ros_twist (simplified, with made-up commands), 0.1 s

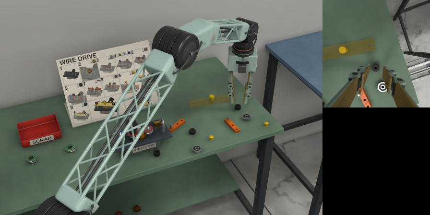R 539 -871 63, 0 0 -100, -46 -89 0, 44. Base. Camera -893 1 1298, 75 -26 -61, -36 -93 -4

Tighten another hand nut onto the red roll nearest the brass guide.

twist: {linear: {x: 0.007, y: 0.002, z: -0.084}, angular: {x: -0.02, y: -0.03, z: 0.12}}
gripper: {position: 0.038}
cmd_vel: {linear: {x: 0.000, y: 0.000}, angular: {z: 0.00}}
